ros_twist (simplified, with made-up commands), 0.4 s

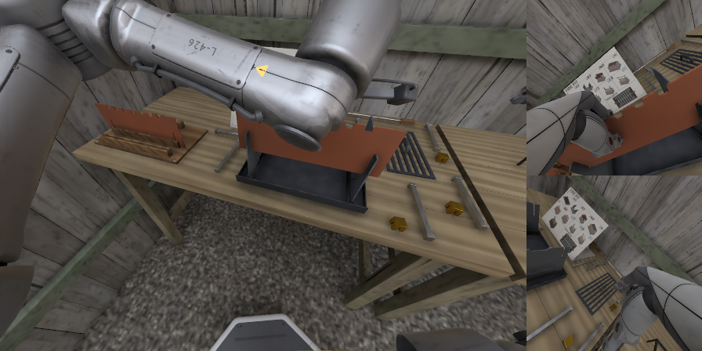R 403 -542 265, 0 0 -100, 100 0 0, 104, tips 9 -10 133, 25 112 135, 7 113 135, -11 113 131. L 474 -130 189, 12 4 -99, -97 20 -11, 0, tips 17 -43 134, 27 -54 136, 7 -59 136, -11 -75 133. Base. Camera 135 -9 425, 69 -5 -72, -7 -100 0

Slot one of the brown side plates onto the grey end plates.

right_twist: {linear: {x: 0.001, y: 0.000, z: 0.000}, angular: {x: 0.00, y: 0.00, z: 0.00}}
right_gripper: {position: 0.104}
right_thumb: {thumb_x: 0.000, thumb_y: 0.000, thumb_z: 0.000}
right_index: {index_x: 0.000, index_y: 0.000, index_z: 0.000}
right_middle: {middle_x: 0.000, middle_y: 0.000, middle_z: 0.000}
right_ring: {ring_x: 0.000, ring_y: 0.000, ring_z: 0.000}
left_twist: {linear: {x: -0.002, y: 0.000, z: -0.021}, angular: {x: 0.00, y: 0.00, z: 0.00}}
left_gripper: {position: 0.000}
left_thumb: {thumb_x: 0.000, thumb_y: 0.000, thumb_z: 0.000}
left_index: {index_x: 0.000, index_y: 0.000, index_z: 0.000}
left_middle: {middle_x: 0.000, middle_y: 0.000, middle_z: 0.000}
left_ring: {ring_x: 0.000, ring_y: 0.000, ring_z: 0.000}
cmd_vel: {linear: {x: 0.000, y: 0.000}, angular: {z: 0.000}}
